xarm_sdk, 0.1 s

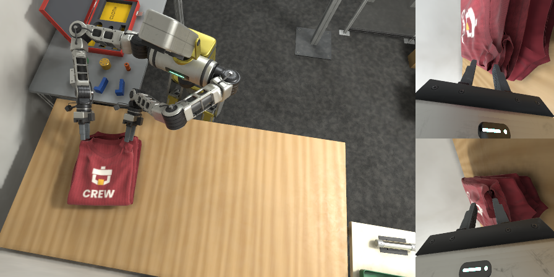R 510 -303 895, 79 36 -50, -46 -20 -86, 35. L 426 -112 893, 85 15 -50, -49 -9 -87, 36. Base. Camera 694 425 2104, -33 -15 -93, -44 90 1
right.set_servo_cartesian([509.7, -303.3, 894.5, -120.1, 0.2, -65.6])
right.set_gripper_position(273)
left.set_servo_cartesian([426.3, -111.8, 892.7, -119.9, 0.0, -80.1])
left.set_gripper_position(281)
base.move(0.0, 0.0, 0.0)

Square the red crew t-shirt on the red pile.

right.set_servo_cartesian([513.6, -301.6, 886.5, -120.1, 0.2, -65.6])
left.set_servo_cartesian([428.9, -110.7, 882.7, -119.9, 0.0, -80.2])
base.move(-0.3, 0.0, 0.0)
